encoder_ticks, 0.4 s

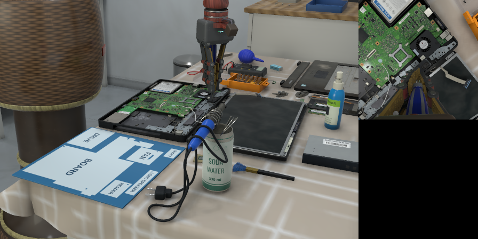R joints 28 32 38 82 0 27 -145, 538 -269 71, 0 0 -100, 89 45 0, 11. Torso joints 265. Base. Camera 416 -1443 457, 2 92 -39, 100 -2 1
2366,2417,2484,2979,2051,2359,396,11,265,0,0,2048

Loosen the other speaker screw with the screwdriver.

2364,2414,2484,2981,2044,2360,708,1,265,0,0,2048
